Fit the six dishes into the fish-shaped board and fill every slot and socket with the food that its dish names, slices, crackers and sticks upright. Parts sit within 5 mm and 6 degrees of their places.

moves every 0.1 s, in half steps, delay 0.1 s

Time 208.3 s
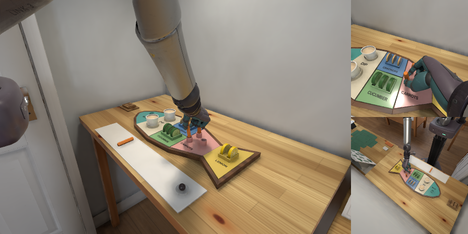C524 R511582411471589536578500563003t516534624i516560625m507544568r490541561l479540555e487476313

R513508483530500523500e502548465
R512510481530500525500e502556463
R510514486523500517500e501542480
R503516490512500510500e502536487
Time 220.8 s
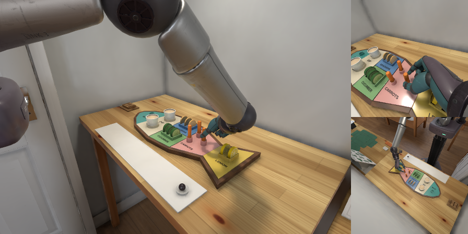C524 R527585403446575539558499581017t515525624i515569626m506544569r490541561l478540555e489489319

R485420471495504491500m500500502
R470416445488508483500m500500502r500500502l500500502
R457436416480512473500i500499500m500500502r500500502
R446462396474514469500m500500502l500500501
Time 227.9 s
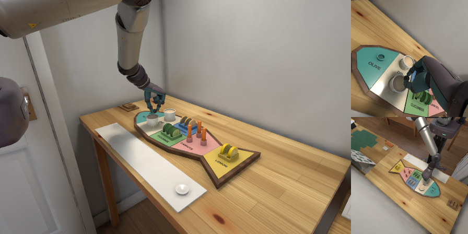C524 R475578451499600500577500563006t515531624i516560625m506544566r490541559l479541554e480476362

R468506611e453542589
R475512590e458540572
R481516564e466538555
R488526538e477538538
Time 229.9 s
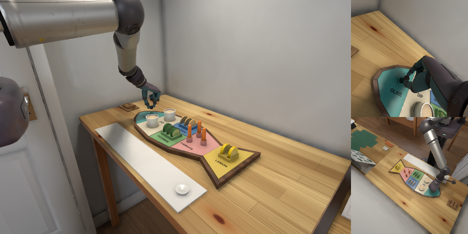C524 R468585477500600500577500563005t516532624i515561625m506544566r490542559l478541553e469488383

R499530496
R499522498500500500500
R499516498
hold
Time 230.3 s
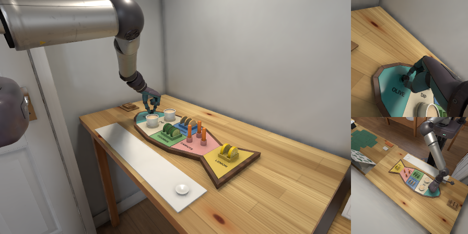C524 R468591477500600500577500564005t516532624i515561625m506544566r490542559l478541553e468492384

R499502496
hold
hold
hold
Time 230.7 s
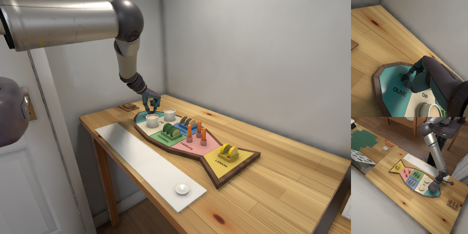C524 R468592477500600500577500564005t516532624i515561625m506544566r490542559l478541553e468493384

Rt501504499i501495499
R499496498t500501500i500498500
R499494498t500499500i500501500
R499492498t500497500i500503500
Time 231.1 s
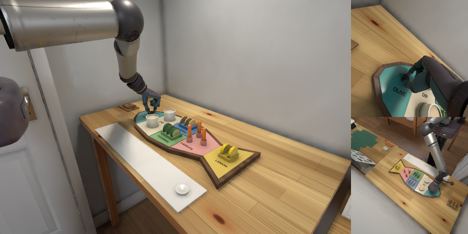C524 R468592477500600500577500564006t516531624i515561626m506544566r490542559l478541553e468493384

R499488498t500495500i500505500
R501480496t500490500i500511500m500499503r500499503l500499502
R501456496t499492500i499509500m500498504r500498503l501498503
R499430496500502500500t499495500m500498504r500498504l501498503e506460487
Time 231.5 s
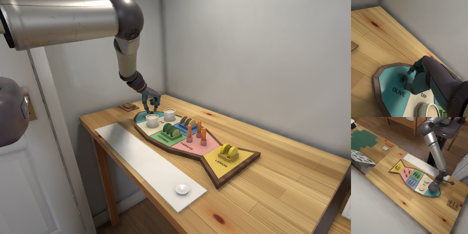C524 R468590477500600500577500564017t516524625i515569626m506543568r490541560l478540554e468491384

R494402494500508500500i500501500m500501505r500499503l501499503e505448485
R486392486500518500500t500496500i500503500l500500502
R474406475500536500500t500485500i500515500m500501502r500500502
R462432465500554500500t500484500i500516500m500501502r500500502l500500501
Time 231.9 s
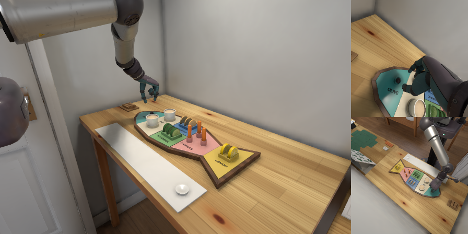C524 R467574476500600500581500559024t515519625i515574626m506543573r490540564l479538558e469483382

R449454459500568500500l500500501
R445464454500576500500
R442468451500578500500l500501501
R441468449498580501500
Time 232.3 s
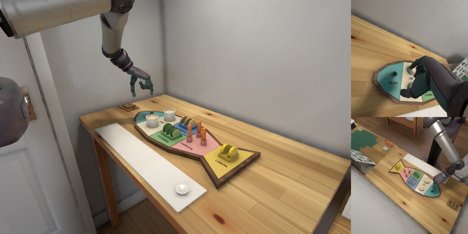C524 R459565469500600500597500522047t515505625i515589626m506544574r491540565l479538559e464476385

R444468450498578501500
R444470452498576501500e468508530
R451474458497570499500e473514527
R457478462498560501500
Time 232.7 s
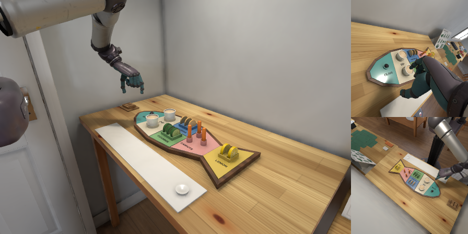C524 R449560461500600500597500477047t515504624i515589626m506544574r491540565l479539559e458475390

R468482471500546500500
R477486477500534500500e483494512
R486492486e484492510
hold
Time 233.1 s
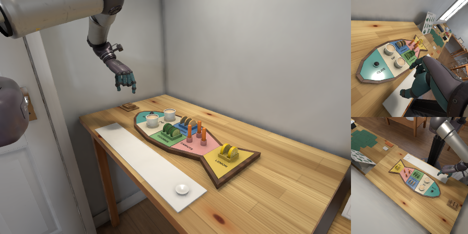C524 R444557456500600500587500451047t515504624i515589626m506544574r491540565l479539559e455476393

hold
hold
R501498496
hold
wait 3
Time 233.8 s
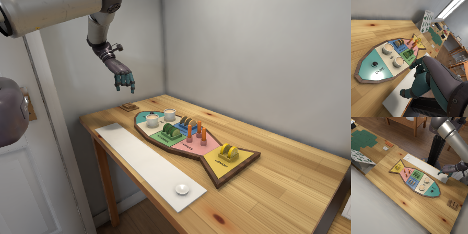C524 R443557456500600500587500450047t515504624i515589626m506544574r491540565l479539559e454475393

hold
R499498498500502500500
hold
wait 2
R501498496
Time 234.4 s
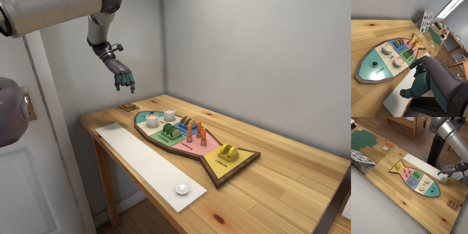C524 R443557456500600500586500449047t515504624i515589626m506544574r491540565l479539559e454475394

hold
hold
hold
hold
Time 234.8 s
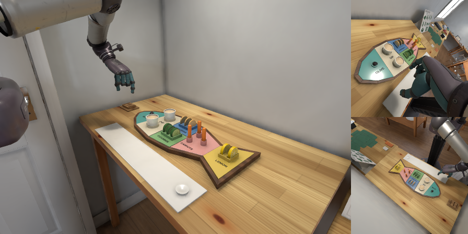C524 R443557456500600500586500449047t515504624i515589626m506544574r491540565l479539559e454475394

done
